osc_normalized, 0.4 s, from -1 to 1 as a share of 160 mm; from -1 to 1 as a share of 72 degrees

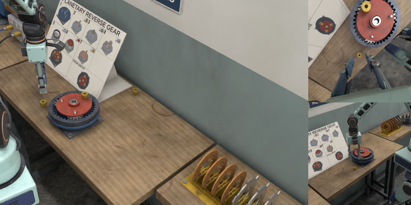R 295 359 111, 0 -1 -100, -40 -92 1, 44. Base. Camera -28 -714 934, 48 61 -64, 82 -57 7

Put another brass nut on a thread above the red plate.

[-0.043, 0.040, -0.236, 0.001, -0.001, 0.198, 0.36, 0.000, 0.000, 0.000]
